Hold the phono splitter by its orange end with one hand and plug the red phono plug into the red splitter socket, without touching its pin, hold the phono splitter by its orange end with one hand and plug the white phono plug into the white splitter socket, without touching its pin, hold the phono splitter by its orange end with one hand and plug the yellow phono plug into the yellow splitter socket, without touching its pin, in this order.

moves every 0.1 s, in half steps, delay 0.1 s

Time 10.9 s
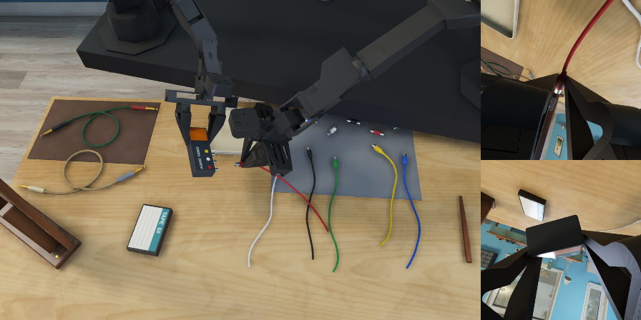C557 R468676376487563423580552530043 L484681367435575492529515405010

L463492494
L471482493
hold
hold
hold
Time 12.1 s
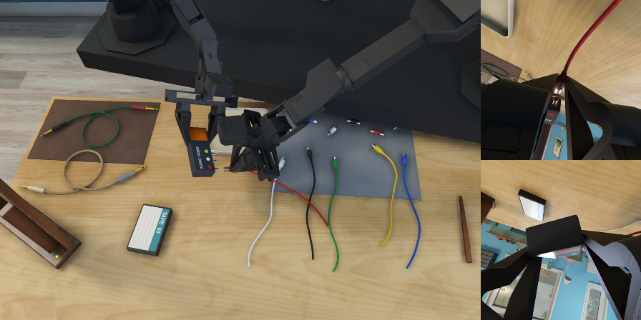C557 R468676376487563423580552530043 L479684366434575492529515406010

hold
L488476492498500505500
hold
hold
L485476496
L482474499498500505500
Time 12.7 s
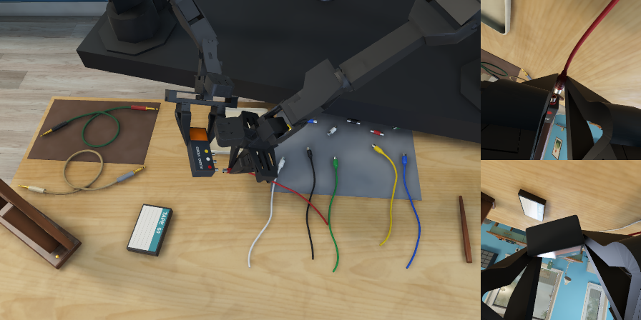C557 R468676376487563423580552530043 L478684366435575492529515406010

L480472498
L479472496
L477470497
L478466494
L478462494499500507500
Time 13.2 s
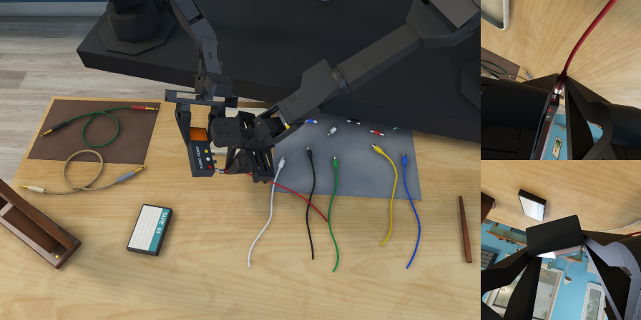C557 R468676376487563423580552530043 L476683365435575492529515406010

L479460492
hold
L483464492497498508500
L486466493
hold
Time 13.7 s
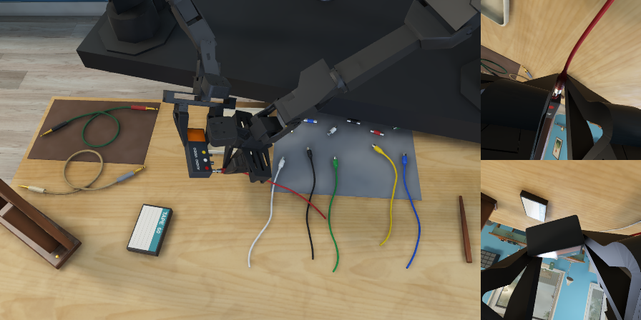C557 R467676375487563424581552529043 L475682365435576492529515406010

L487468495
L491480499498500505500
L493492505500502504500
hold
L491488504
L490484502
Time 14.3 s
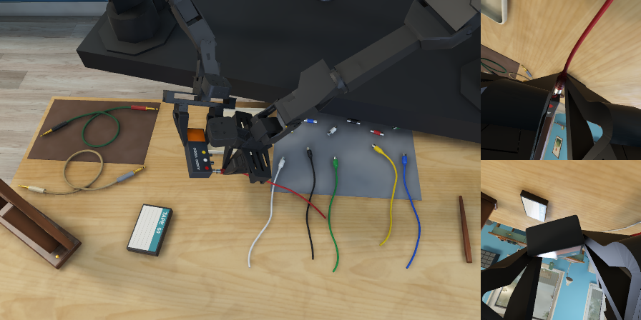C557 R467676375487563424580552529043 L475682364434575492529515406010

L487480501499500503500
L482468499498500505500
L477462497
L478462499497500508500
hold
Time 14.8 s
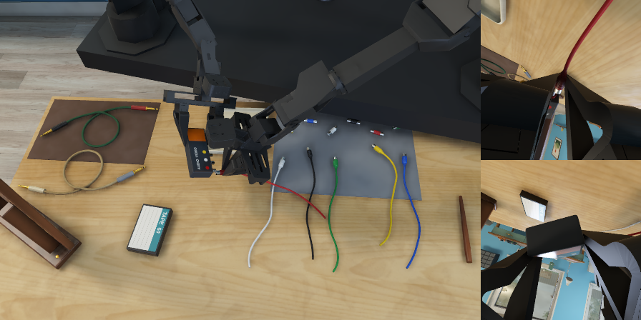C557 R467676376487563424581552529043 L474682364435576492530515406010

hold
L489458500498500510500
L496452502
L502454506
L506458508
L499464507497500508500
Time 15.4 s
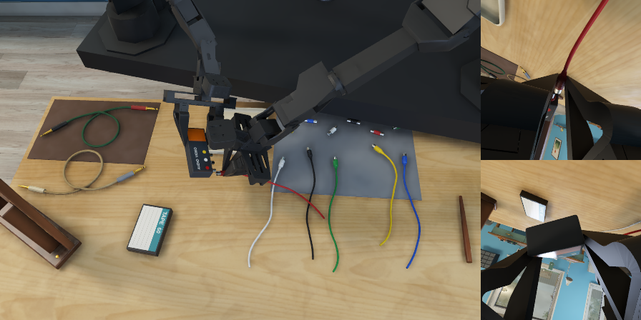C557 R467676376487563424580552529043 L475684364436576492530515406010

L493474505498502505500
L489472505
L486470502
L485470500498500505500
hold
